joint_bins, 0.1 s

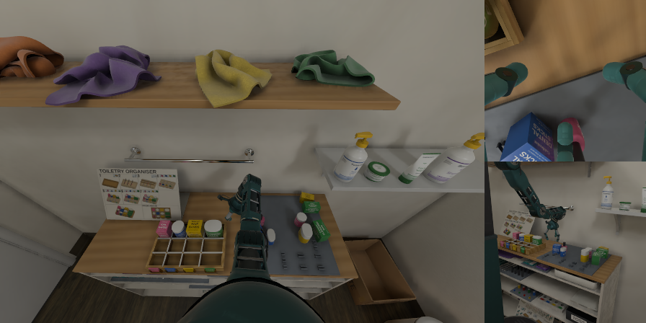R joints -4 33 60 32 -112 46, 541 96 97, 17 8 -98, 77 -63 8, 84, tips 0 -50 152, 44 25 152, -44 25 152. Torso joints 765. Base. Head 8 44. Camera 112 11 884, 71 10 -69, 14 -99 0

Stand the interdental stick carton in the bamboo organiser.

138 117 151 138 129 162 146 128 128 128 128 128 128 128 128 128 128 128 128 128 128 128
